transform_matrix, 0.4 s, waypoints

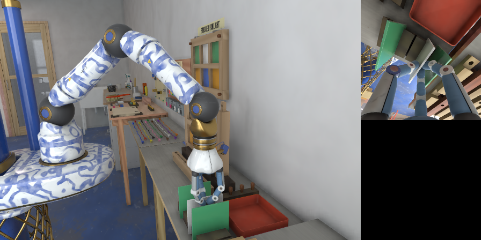R 452 -356 906, 0 2 -100, 0 -100 -2, 6, tips 0 -13 147, 9 6 146, -7 5 148. Base. Camera 231 -914 1263, 27 94 -22, 96 -29 -4
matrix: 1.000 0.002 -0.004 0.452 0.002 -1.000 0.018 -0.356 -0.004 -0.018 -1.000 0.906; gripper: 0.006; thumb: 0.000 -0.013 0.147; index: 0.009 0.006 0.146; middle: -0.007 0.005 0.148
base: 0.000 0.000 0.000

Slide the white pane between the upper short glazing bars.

matrix: 1.000 0.002 -0.004 0.452 0.002 -1.000 0.018 -0.356 -0.004 -0.018 -1.000 0.907; gripper: 0.038; thumb: 0.000 0.019 0.125; index: -0.026 -0.015 0.114; middle: 0.027 -0.016 0.112
